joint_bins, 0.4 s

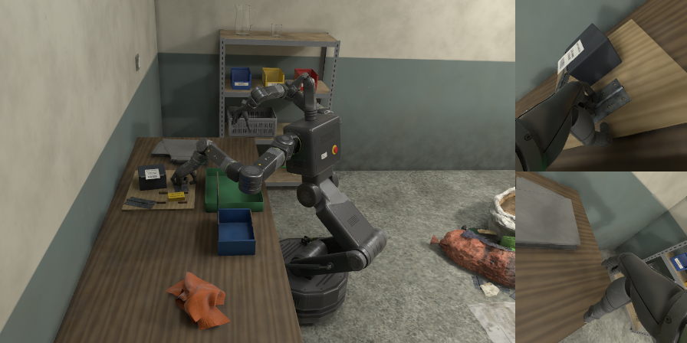R joints 119 11 -82 103 -106 98 -90, 468 52 142, 0 0 -100, 100 0 0, 96, tips 15 -12 123, 21 106 124, 4 106 125, -13 107 122, -28 104 102. L joints -67 74 85 119 57 -83 68, 361 573 10, -1 -2 -100, -57 -82 2, 27, tips 16 -18 107, 16 -77 107, 6 -44 74, -10 -40 66, -21 -39 60. Torso joints 169. Base. Camera -931 1708 967, 54 -71 -46, -78 -63 4

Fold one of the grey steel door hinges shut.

128 128 128 128 128 128 128 255 128 128 128 128 128 128 128 128 128 128 128 128 128 128 128 129 122 124 145 118 126 139 72 128 128 128 128 128 128 128 128 128 128 128 128 128 128 128 128 128 128 128
